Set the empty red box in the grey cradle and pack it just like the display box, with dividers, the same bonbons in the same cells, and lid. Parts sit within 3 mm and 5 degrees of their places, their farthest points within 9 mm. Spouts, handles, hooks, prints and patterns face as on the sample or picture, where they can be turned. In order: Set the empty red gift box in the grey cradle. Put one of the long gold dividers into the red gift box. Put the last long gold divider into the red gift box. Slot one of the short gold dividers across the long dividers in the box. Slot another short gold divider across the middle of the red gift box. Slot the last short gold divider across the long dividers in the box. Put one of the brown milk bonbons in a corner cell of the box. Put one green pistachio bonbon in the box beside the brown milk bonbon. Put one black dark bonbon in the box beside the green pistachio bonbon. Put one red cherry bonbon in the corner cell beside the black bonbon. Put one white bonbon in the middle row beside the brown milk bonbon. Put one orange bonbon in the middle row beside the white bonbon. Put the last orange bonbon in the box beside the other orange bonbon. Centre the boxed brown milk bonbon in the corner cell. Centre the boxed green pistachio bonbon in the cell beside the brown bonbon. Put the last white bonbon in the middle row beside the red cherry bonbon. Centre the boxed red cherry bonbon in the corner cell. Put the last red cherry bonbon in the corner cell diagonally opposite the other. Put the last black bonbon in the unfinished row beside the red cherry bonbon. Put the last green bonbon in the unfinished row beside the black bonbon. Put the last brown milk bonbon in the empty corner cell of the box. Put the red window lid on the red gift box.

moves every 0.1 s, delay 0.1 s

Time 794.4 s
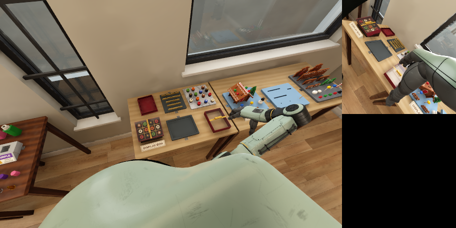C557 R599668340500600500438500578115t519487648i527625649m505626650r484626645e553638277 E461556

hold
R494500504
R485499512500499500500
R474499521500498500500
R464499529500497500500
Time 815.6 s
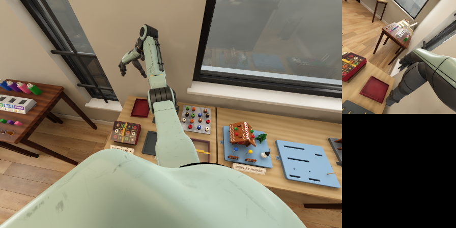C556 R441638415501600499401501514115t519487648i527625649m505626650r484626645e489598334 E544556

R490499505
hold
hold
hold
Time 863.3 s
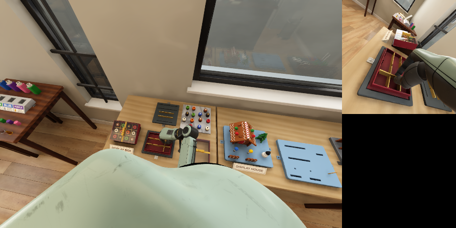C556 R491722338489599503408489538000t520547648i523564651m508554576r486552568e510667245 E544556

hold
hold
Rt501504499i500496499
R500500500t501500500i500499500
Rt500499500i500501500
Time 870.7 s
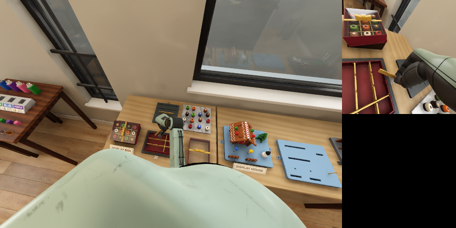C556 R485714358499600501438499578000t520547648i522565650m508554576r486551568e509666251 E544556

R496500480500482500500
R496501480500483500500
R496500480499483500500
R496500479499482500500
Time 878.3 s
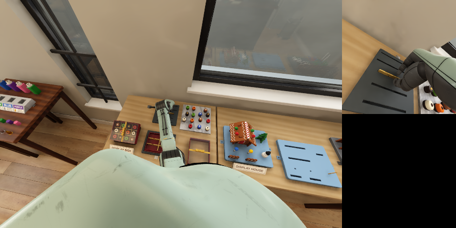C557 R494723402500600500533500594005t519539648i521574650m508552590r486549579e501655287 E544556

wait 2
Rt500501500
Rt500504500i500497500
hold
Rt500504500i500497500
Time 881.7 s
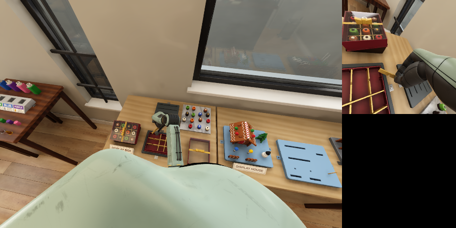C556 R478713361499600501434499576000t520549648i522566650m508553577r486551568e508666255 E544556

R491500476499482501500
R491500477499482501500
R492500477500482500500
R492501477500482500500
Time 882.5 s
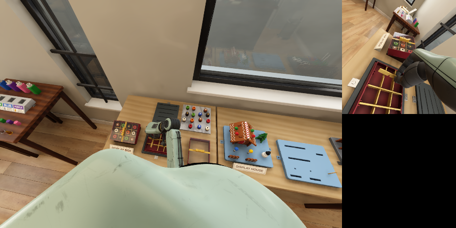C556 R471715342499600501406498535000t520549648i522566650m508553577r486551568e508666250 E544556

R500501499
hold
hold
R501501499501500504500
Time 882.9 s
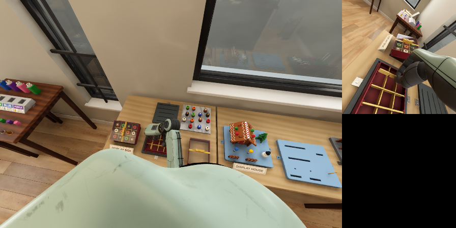C556 R471715341498600500406498533000t520549648i522566650m508553577r486551568e508666250 E544556

R502502499503500507500
R501505499502500505500
R499507499
R499507500
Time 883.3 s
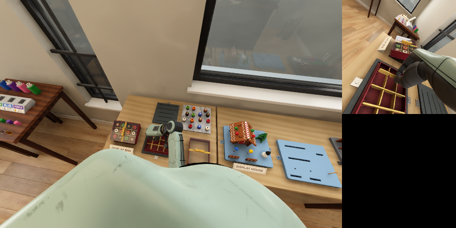C556 R471717341491600503406491533000t520549648i522566650m508553577r486551568e509667249 E544556

R500505501
R500503500
hold
hold
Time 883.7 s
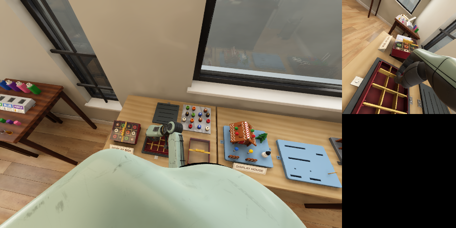C556 R471718341491600503406491533000t520549648i522566650m508553577r486551568e509667249 E544556

hold
hold
R500504500
R500507500
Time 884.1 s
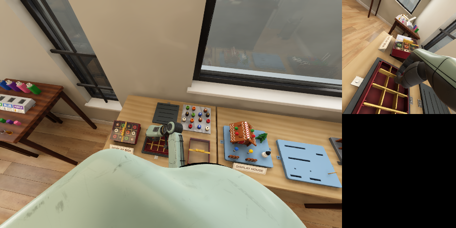C556 R471719341491600503406491533000t520549648i522566650m508553577r486551568e509667249 E544556

R500508500
R501507501
R501505500
R500502500
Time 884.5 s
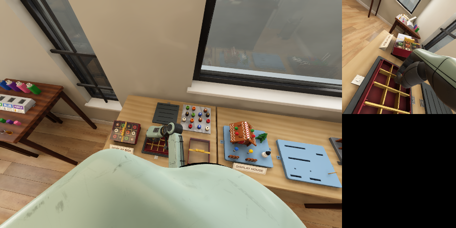C556 R471722341491600503406491533000t520549648i522566650m508553577r486551568e509667249 E544556

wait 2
R500500500t500503499i500497499
Rt500501500i500499500
R500499500t500499500i500501500
hold
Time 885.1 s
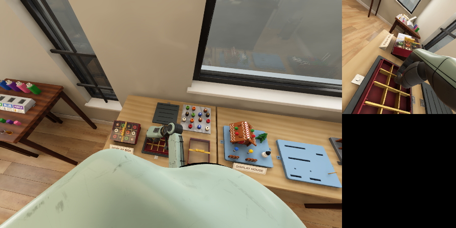C556 R471721341491600503406491533000t519548648i522567650m508553577r486551568e509667249 E544556

R500499500t500499500i500501500
R500497500t500499500i500501500
R500489500t500494500i499505500m500500501r500500501
R502482501500501501500t501490500i499509500m500499506r500498506
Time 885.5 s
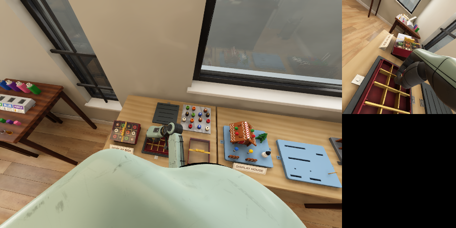C556 R471720341491600503406491533000t519546648i522568650m508553577r486551568e509667248 E544556

R511482505500508500500t500487500i498512500m500499505r500497507
R520485510499515500500t500490500m500497506r500498508
R524490512499517500500m500500507r500500506
R525495513499518500500t500497500
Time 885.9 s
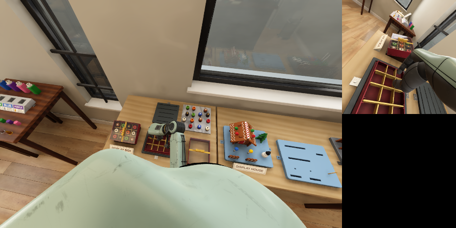C556 R477713344491600503412491547013t519533648i520580650m508551584r486548576e509667247 E544556

R525497513499519500500m499502504
R526498512499519499500r500500501
R526498512500518499500m500500502
R525499512500518499500m500500501
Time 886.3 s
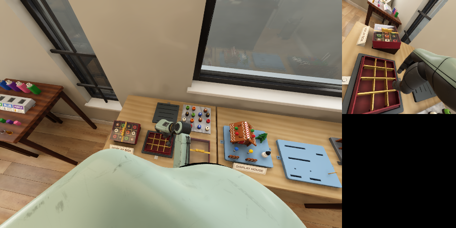C556 R488712349492600504429492569016t519531648i520581650m508552589r486548579e510667244 E544556

R525499512499519499500
R525499513499519499500
R525499513499518499500
R525499513499518499500
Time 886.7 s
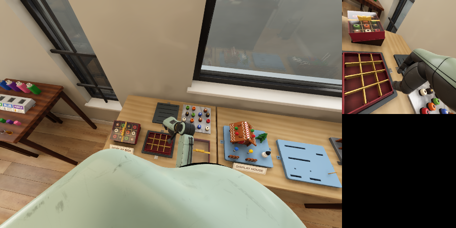C556 R500712355494600504451493587016t519531648i520581650m508552589r486548579e510667244 E544556

R525499512500518499500
R526500512500518499500
R526500512499519499500
R525500513499519500500
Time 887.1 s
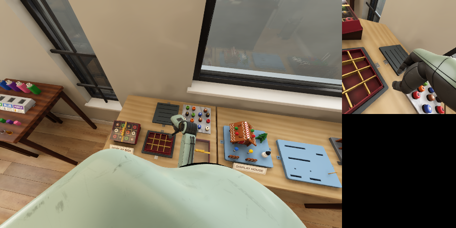C556 R512711361496600504480495598016t519531648i520581650m508552589r486548579e510667246 E544556

R524500513499518499500
R525500513499518499500
R525499512500519499500
R525500512499519499500
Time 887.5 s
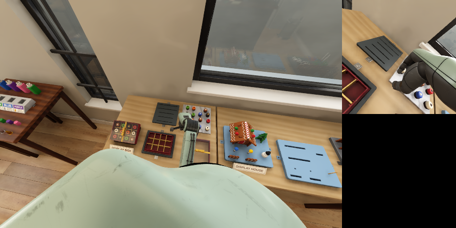C556 R524711366497600504509497600016t519531648i520581650m508552589r486548579e511666250 E544556

R525500512499518499500
R525500513499518499500
R525501513499518499500
R525500513499518499500
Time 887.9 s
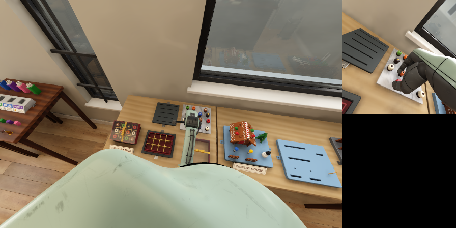C556 R535711372498600503536498593016t519531648i520581650m508552589r486548579e513665257 E544556

R525500512499519499500
R525500512499519499500
R525500513499518499500
R525501513499518499500
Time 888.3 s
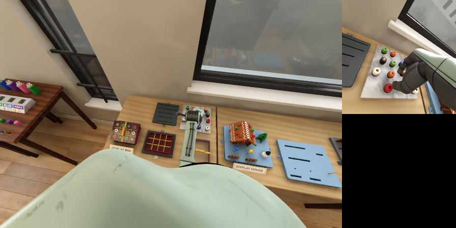C556 R546711378499600501561500579016t519531648i520581650m508552589r486548579e515663266 E544556

R526502513499519499500
R525503512499518499500
R520505510499514499500
R514507507500510499500
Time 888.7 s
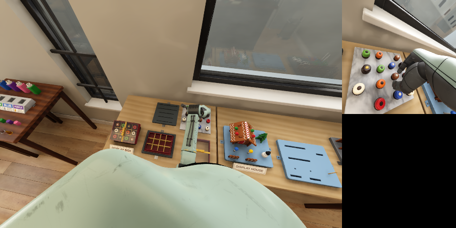C556 R556713382500600500578500563016t519531648i520581650m508552589r486548579e517660276 E544556

R507504503500506500500
hold
hold
hold
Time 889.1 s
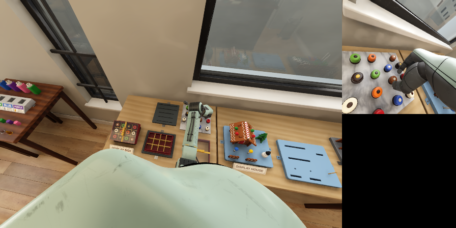C556 R559714383500600500582500557016t519531648i520581650m508552589r486548579e518659279 E544556

R499506500500499499500
R499511500
R499512500
R500509500
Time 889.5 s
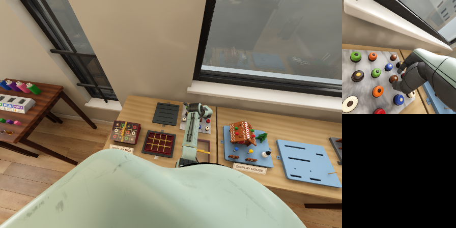C556 R558717383500600500582500557016t519531648i520581650m508552589r486548579e517659278 E544556

R500505500
hold
hold
Rt500502500i500497500
Rt500504500i500496500
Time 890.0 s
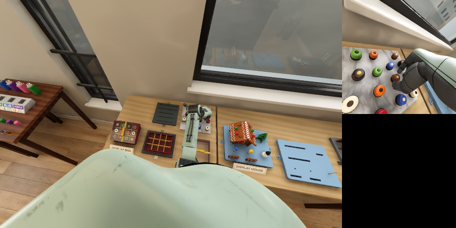C556 R558719383501600500582500557016t519532648i520581650m508552589r486548579e517659278 E544556

Ri500495500
Rt500503500i501495500
Rt500503500i501495500
Rt500501500i500498499
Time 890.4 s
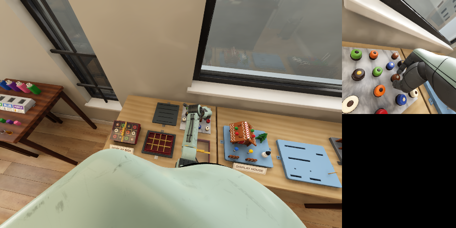C556 R558719383501600500582500557010t519535649i521576651m508552589r486548579e517659278 E544556

Rt500504499i500496498m500500497r500500497
Rm500500496r500500496
R500495500t501506499i501495499
R500485500m500500496r500500497
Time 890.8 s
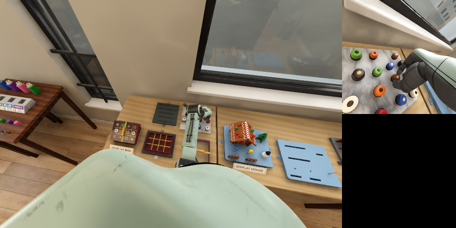C556 R558718383501600500582500557010t519535648i521575649m508552586r486548576e517659278 E544556

R492477497m500500496r500500497
R478473492m500500496r500501497
R465477487
R457486484
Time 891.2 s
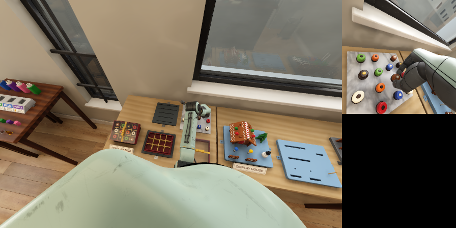C556 R550708380501600500582499557009t519536649i521575650m508553581r486549572e514661274 E544556

R453493483m500501499r500501499
R452496483
R452498483
R452499482
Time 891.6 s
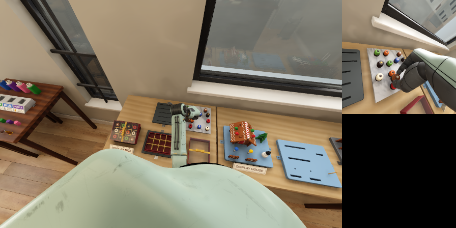C556 R529705373501600501582499557010t519536649i521575650m508553580r486550572e508663267 E544556

R452500482
R452500483
R451500483
R452500483
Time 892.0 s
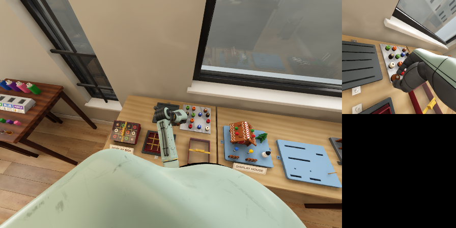C556 R505705365501600501582499557010t519536649i521575650m508553580r486550572e504664262 E544556

R452501482
R452502482
R451503483
R452504483499500501500
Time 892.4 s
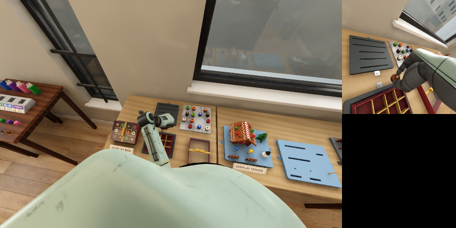C556 R485706357501600501582499557010t519536649i521575650m508553580r486550572e499664260 E544556

R453506483
R454509484
R464513488
R482517494
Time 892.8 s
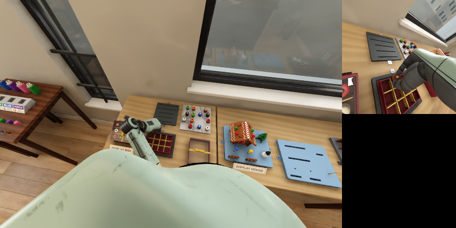C556 R468710351501600500582499557010t519536649i521575650m508553580r486550572e494664261 E544556

R494515498
R499508499
R500502500500500501500
hold
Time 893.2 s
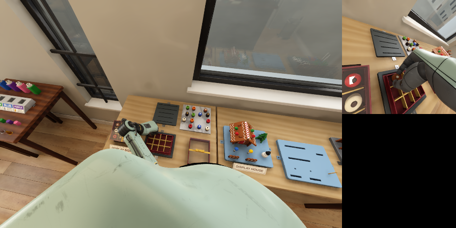C556 R467713351500600500582500557010t519536649i521575650m508553580r486550572e494664260 E544556

Rt502505499i500496500
R501502500
R501507500500500501500
R501511499
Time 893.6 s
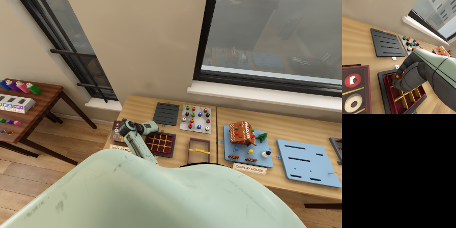C556 R467715351500600500582500557010t520536649i521576651m508553580r486550572e494664260 E544556

R500511500
R500508500
hold
Rt501506499i501494499
